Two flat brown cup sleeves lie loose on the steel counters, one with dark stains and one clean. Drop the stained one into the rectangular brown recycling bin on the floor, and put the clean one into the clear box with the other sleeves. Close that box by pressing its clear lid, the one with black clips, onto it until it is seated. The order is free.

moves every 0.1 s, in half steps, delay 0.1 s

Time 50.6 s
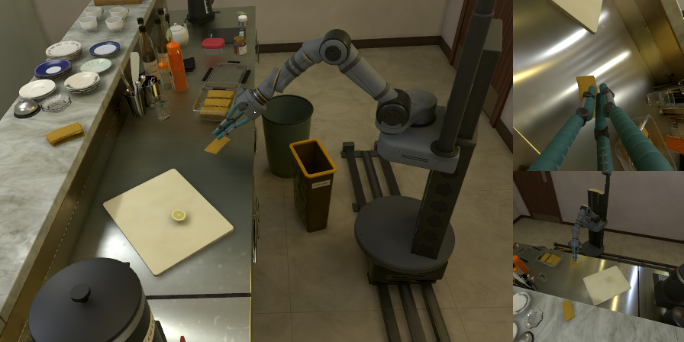C542 R454747579426563476440423480018e553664585

R499484504500442498540
R501484504500440500540
R499484506500442500540
R499486506498444498536
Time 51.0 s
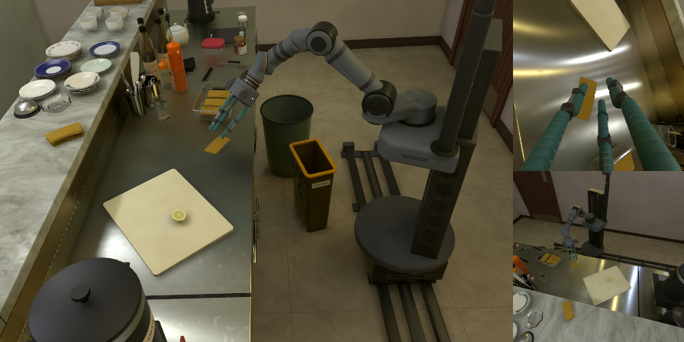C542 R454743580444564448454423456054e543670602

R501490506498456498500
R501492504498472500500
R500494498498486502500
hold
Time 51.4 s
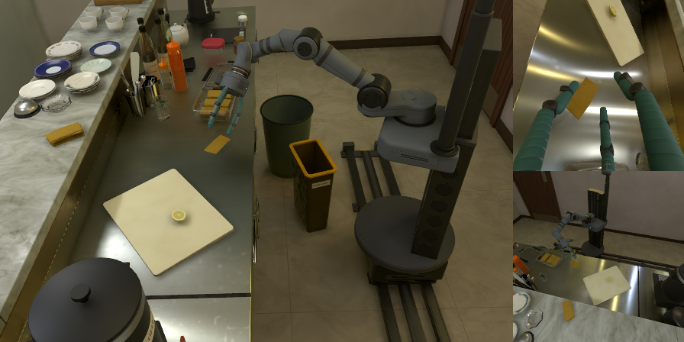C542 R453740581461564434467424445086e536679611

R500500500500500500500
hold
hold
R498508498500500500494
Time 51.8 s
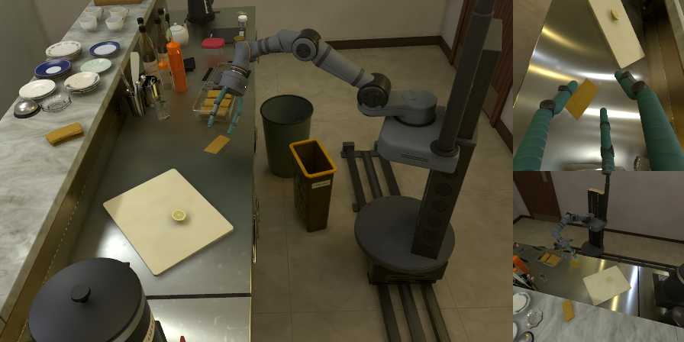C542 R454740581462564434467424444086e536679611

R495518495
R492532491
R490542488
R490544488500502500500
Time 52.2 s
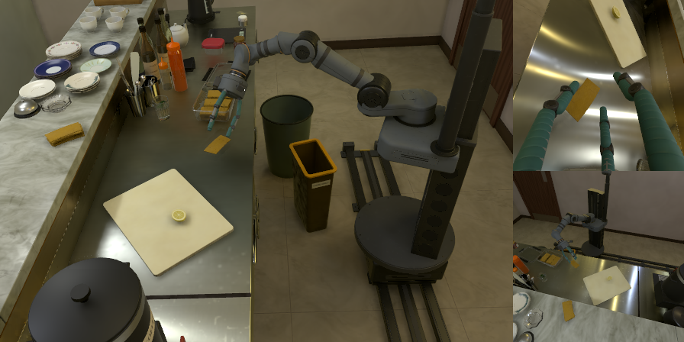C542 R452746579462565434468424444080e534682610

R492540491
R495532495
R497524496
R498514498
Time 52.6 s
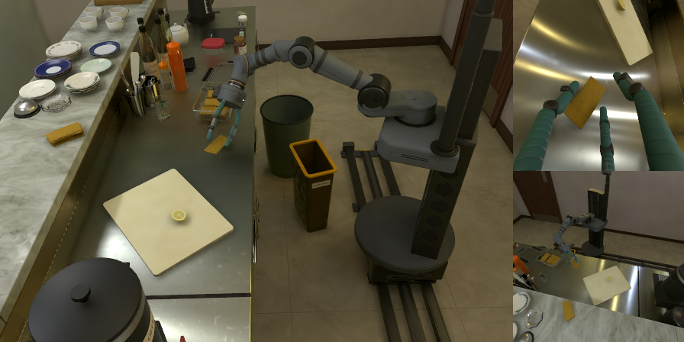C542 R451754577461564434467424445080e532685609

R498512498
R498512500
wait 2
R500510502500500500479
R503508506
